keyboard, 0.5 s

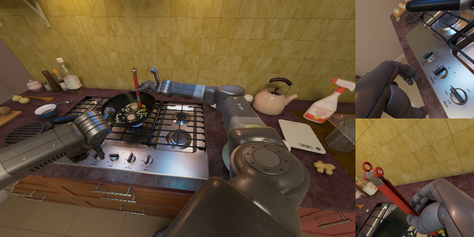R -236 381 680, -93 37 1, 3 5 100, 6, tips 15 35 124, 24 55 125, 6 57 124, -10 43 56, -22 42 51. L -335 450 275, 0 100 -1, 99 0 -14, 53, tips 15 -12 124, 24 -81 125, 7 -81 125, -10 -41 66, -21 -39 59. Base. Head -46 42. Camera 569, 0 67 74, 100 0 0

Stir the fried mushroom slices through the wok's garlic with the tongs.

R> a6 s38 x6 thumb 1 1 0 index 0 2 1 middle -1 -1 0 L> d26 f28 w51 q4
